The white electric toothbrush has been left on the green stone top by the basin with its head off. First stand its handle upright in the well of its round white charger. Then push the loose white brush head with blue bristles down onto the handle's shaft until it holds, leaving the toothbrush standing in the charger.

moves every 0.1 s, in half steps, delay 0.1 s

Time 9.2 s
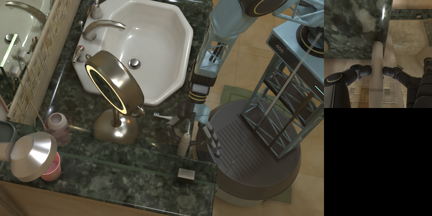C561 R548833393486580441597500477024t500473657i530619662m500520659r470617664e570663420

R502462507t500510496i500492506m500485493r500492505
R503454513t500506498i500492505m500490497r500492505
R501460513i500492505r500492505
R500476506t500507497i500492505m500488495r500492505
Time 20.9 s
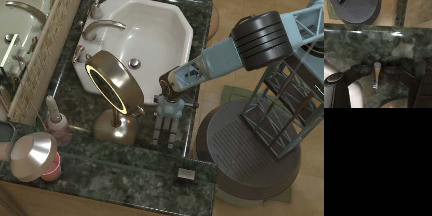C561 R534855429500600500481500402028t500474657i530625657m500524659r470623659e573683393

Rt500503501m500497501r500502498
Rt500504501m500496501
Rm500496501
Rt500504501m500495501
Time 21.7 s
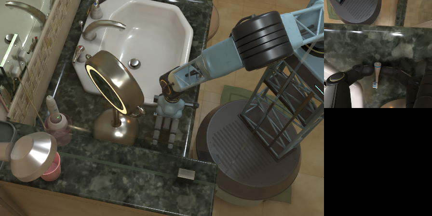C561 R534855429500600500481500402015t500478657i530625657m500516660r470622660e573682393

Rt500503501m500496501
Rt500504501m500496501
Rm500496501
R502508499t500499500m500499500
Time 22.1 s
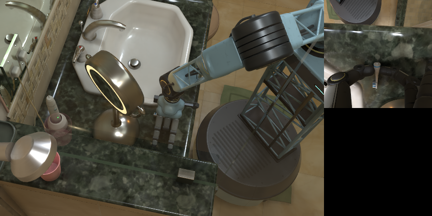C561 R534855429500600500481500402009t500481658i530625657m500513660r470622660e573682393

Rt500501499i500498502m500497498r500502498
Rt500503498i500493506m500493496r500498502
Rt500505498m500491496r500494505
Ri500492506m500492497r500491507
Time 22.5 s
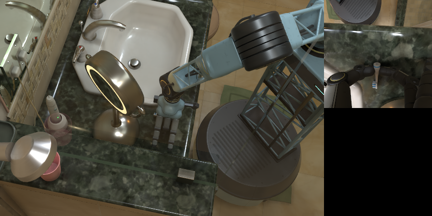C561 R534855429500600500481500402007t500481656i530620661m500511659r470620661e573683394

R502502501t500505499i500492506r500490508
R502496501i500492506m500493497r500490507
R501490502t500506498i500492506m500492496r500491506
R501482502i500492505m500491496
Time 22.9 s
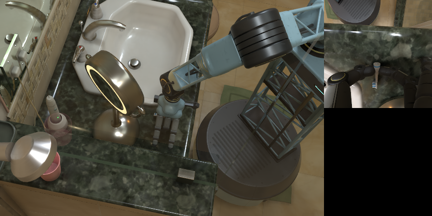C561 R534854428500600499481499402007t500481657i530613666m500511659r470613667e573681395

R501474502i500492505r500492505
R500468500i500492505r500492505
R500472500i500492505r500492505
R500484500i500493504m500491495r500493504
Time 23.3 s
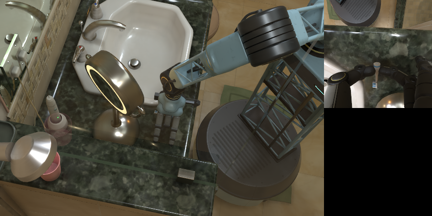C561 R534848429500600500481500402006t500482657i530603673m500511660r470603673e576677393

hold
R500500500
Ri500498501r500498501
R499496504500498500500
R492482514495492503500
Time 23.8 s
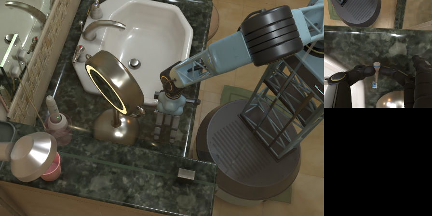C561 R534848429500600500481500402006t500482657i530599675m500511660r470599675e577677393

R482462530490484508500
R470442550484478512500
R463430561481472516500
R460424564481470518500
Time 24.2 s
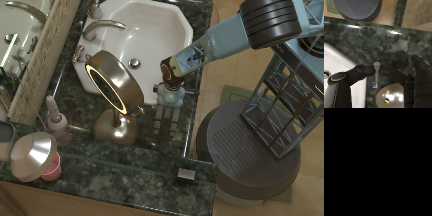C561 R530839435495600493493492401006t500482657i530598675m500511660r470598675e574666409

R455426562480470520500
R448434557482470522500
R439444550483470525500
R427458541485472527500
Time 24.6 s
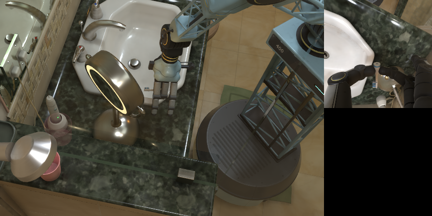C561 R521825447484596478516480403006t500482657i530598675m500511660r470598675e572656428

R421470533486474529500
R415482523489476532500
R411490518489478534500
R408496513490480537500
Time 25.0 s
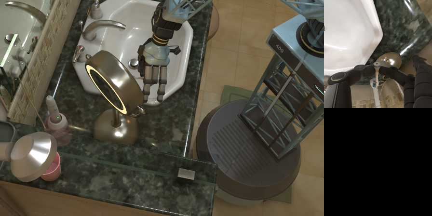C561 R502820453469588465540479411006t500482657i530598675m500511660r470598675e566658439

R407498515490482537500
R408498513490480537500
R408496513488480536500
R406498512488480538500
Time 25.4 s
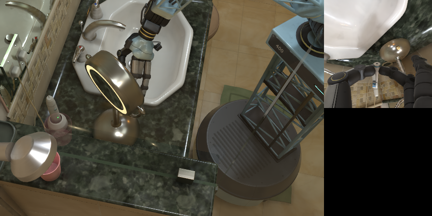C561 R484819456455577454557485419006t500482657i530598675m500511660r470598675e558666447

R406498512488480538500
R401494505486480536500
R397488498485478533500
R391480488482478530500
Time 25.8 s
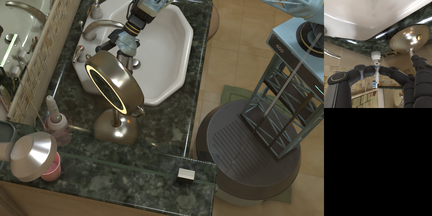C561 R466817457447563443569492428006t500482657i530598675m500511660r470598675e549678456

R390476477479476525500
R391470467478476521500
R396466456477474517500
R405458446473476518500
